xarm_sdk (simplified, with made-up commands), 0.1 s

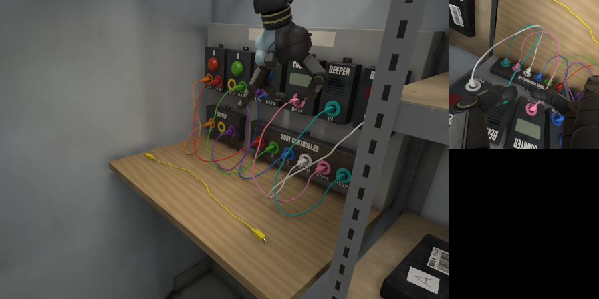R 806 -101 283, 39 -4 -92, -37 91 -20, 22, tips 0 -24 158, 30 122 160, 0 22 160, -30 125 157. Camera 255 -535 447, 57 71 -40, 79 -62 3
arm.set_servo_cartesian([806.4, -101.0, 283.0, -167.8, 19.5, -153.6])
arm.set_gripper_position(124)
arm.move_thumb(0.0, -23.8, 158.1)
arm.move_index(30.3, 121.8, 159.6)
arm.move_middle(0.0, 21.6, 160.4)
arm.move_ring(-30.3, 125.2, 156.6)

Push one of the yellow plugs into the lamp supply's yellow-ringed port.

arm.set_servo_cartesian([790.7, -56.6, 282.7, -164.3, 17.6, -147.0])
arm.set_gripper_position(123)
arm.move_thumb(0.0, -23.7, 158.2)
arm.move_index(30.3, 125.0, 156.5)
arm.move_middle(0.0, 22.4, 160.7)
arm.move_ring(-30.3, 125.1, 156.7)
